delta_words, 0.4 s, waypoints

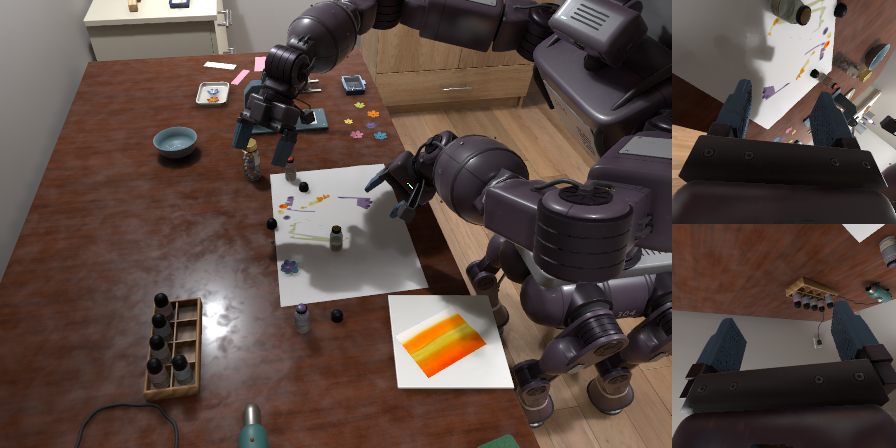R -142 601 843, -32 81 -49, 82 -2 -57, 94. L 112 667 787, -56 78 26, -71 -62 34, 64. Camera 803, 1 69 73, 100 -2 0

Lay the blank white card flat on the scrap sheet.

done
